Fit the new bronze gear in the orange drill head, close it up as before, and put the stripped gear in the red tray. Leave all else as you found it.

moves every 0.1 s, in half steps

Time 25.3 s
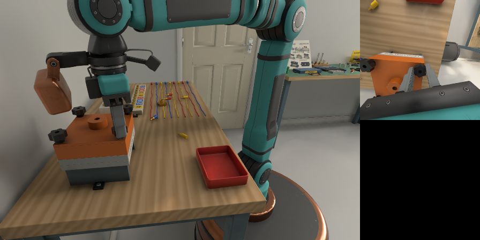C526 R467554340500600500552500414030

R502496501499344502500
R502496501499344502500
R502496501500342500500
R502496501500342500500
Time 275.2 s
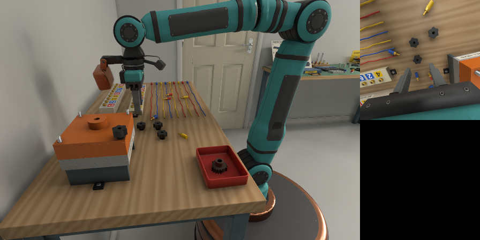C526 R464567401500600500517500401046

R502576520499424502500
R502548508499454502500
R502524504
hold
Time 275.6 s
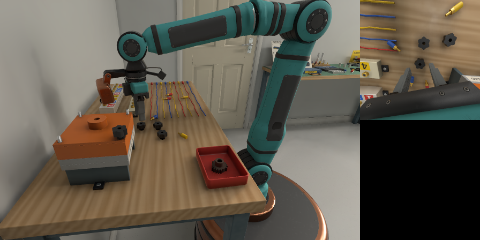C526 R464575402500600500542500409046

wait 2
R502498501500500500500
R503500499
R503512499
R501526498
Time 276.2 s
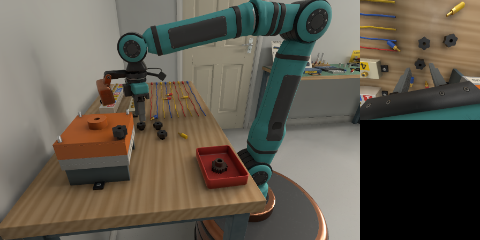C526 R464576402500600500543500410046

R500538500
R500542500
R502540501
R503534499
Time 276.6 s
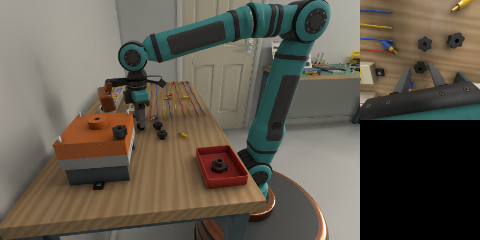C526 R464581402500600500543500410046

hold
hold
R502502501
hold
hold
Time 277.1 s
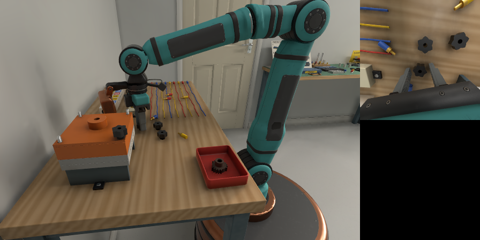C526 R464584402500600500543500410046

hold
R502498501500500500460
R500498500500500500460
R500498500500500500466
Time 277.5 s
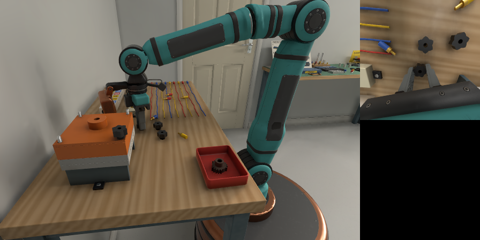C526 R464584402500600500543500410030

hold
R503494499
R503476499500498500500
R501454498500490500500
R493434491500460500500
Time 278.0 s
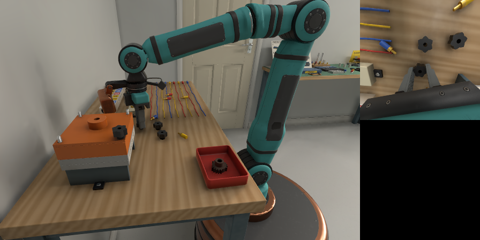C526 R464582402500600500544500410030

R482422480500426500500
R469420465500398500500
R458420454500384500500
R449424444500378500500
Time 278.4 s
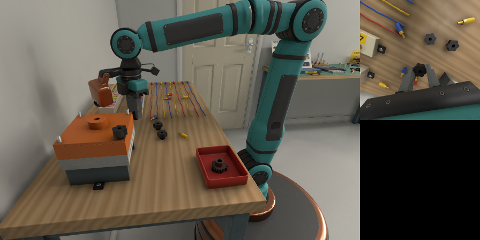C526 R460571398500600500578500437030

R444426438500376500500
R438428433500376500500
R434430431500376500500
R434434428500376500500
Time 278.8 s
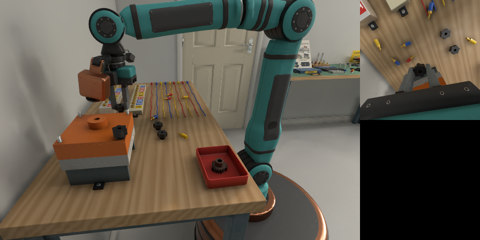C526 R451560388500600500600500497030

R434436428498376499500
R435442429498376499500
R438446433498376499500
R440456436500376500500
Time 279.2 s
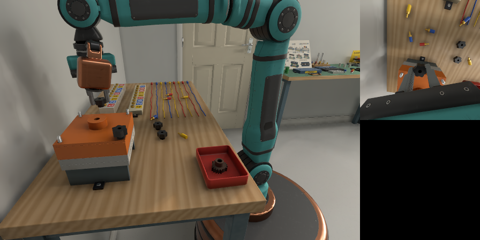C526 R440551378500600500581500559030

R446466442500378500500
R455480455500390500500
R468494464500406500500
R480506479499426502500
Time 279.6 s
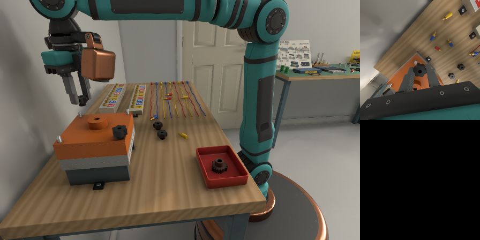C526 R433547370500600500539500592030

R488512488499444502500
R496512495499464502500
R499506497500480500500
hold
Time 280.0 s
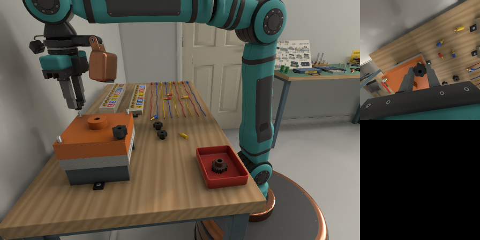C526 R431549368500600500509500600030

R502498501
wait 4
R503496502
R504496505
hold
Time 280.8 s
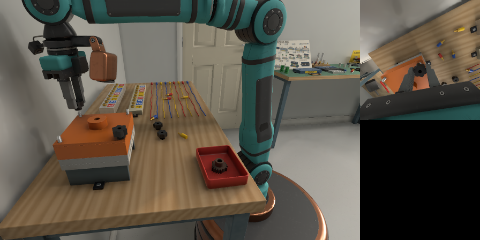C526 R431549368500600500508500600030

hold
hold
hold
R502504501
R502510501
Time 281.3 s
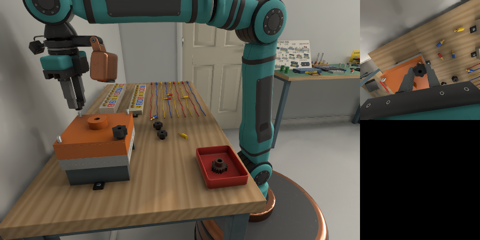C526 R431549368500600500508500600030

R502514501
R502516501
R502516501
R502514501500506500500
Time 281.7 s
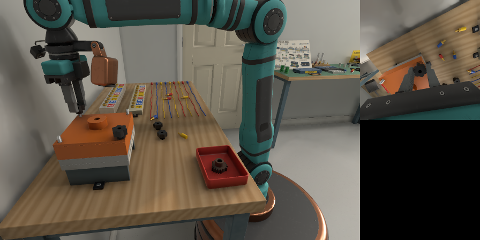C526 R431552368500600500508500600030

R503510502500540500500
R503504502500580500500
R503500502500614500500
R503500502500630500500
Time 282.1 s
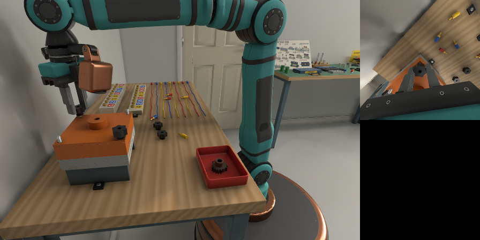C526 R431553368500600500545500589030

R503500502500636500500
R503500502500638500500
R503500502500640500500
R503500502500640500500
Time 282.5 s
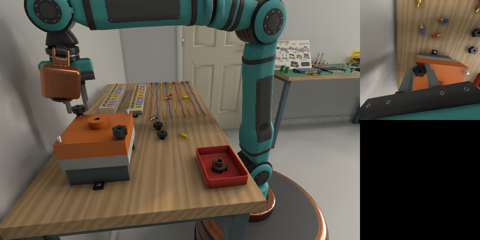C526 R431553368500600500593500537030

R503500502500640500500
R503500502500634500500
R503500502500600500500
R503500502500560500500
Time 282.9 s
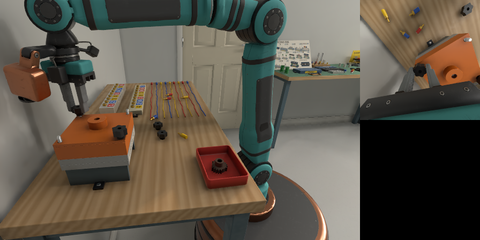C526 R431553368500600500596500474030

hold
hold
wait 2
R502498501
hold
